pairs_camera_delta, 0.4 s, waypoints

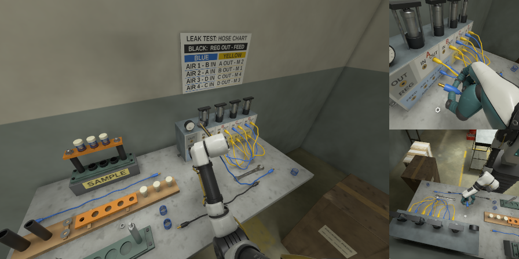R 84 97 704, -32 49 81, 75 -39 53, 2, tips 20 33 107, 18 56 110, 7 45 63, -10 43 55, -22 42 51. Base. Head -22 33. Camera 1500, 1 -83 -56

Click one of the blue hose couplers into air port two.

position x=+8 y=+13 z=+62 rotation rx=+1.4 ry=+8.8 rz=+5.2 grip=-2 thumb thumb_x=+1 thumb_y=+25 thumb_z=-18 index index_x=+8 index_y=-30 index_z=-25 middle middle_x=+0 middle_y=+0 middle_z=+0 ring ring_x=+0 ring_y=+0 ring_z=+0 little little_x=+1 little_y=-1 little_z=+0 | base forward=+0 left=+0 turn_left=+0.0
